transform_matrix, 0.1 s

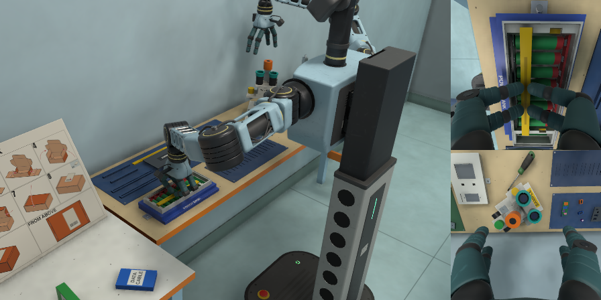R 511 -256 317, 0 0 -100, 0 100 0, 112, tips 19 -66 131, 19 66 131, -19 66 131, -19 -66 131. L 312 403 30, 0 0 -100, 100 1 0, 3, tips 18 9 109, 19 -10 109, -19 -10 109, -19 9 109. Base. Camera -564 1216 901, 56 -66 -51, -75 -66 3
right matrix: -1.000 0.000 -0.001 0.511 0.000 1.000 0.002 -0.256 0.001 0.002 -1.000 0.317; gripper: 0.112; thumb: 0.019 -0.066 0.131; index: 0.019 0.066 0.131; middle: -0.019 0.066 0.131; ring: -0.019 -0.066 0.131
left matrix: -0.008 1.000 -0.004 0.312 1.000 0.008 0.000 0.403 0.000 -0.004 -1.000 0.030; gripper: 0.003; thumb: 0.018 0.009 0.109; index: 0.019 -0.010 0.109; middle: -0.019 -0.010 0.109; ring: -0.019 0.009 0.109
base: 0.000 0.000 0.000

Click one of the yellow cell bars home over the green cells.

right matrix: -1.000 0.000 -0.002 0.511 0.000 1.000 0.001 -0.255 0.002 0.001 -1.000 0.317
left matrix: -0.008 1.000 -0.003 0.312 1.000 0.008 -0.001 0.403 -0.001 -0.003 -1.000 0.029; gripper: 0.000; thumb: 0.018 0.004 0.105; index: 0.019 -0.001 0.102; middle: -0.019 -0.002 0.104; ring: -0.019 0.002 0.103
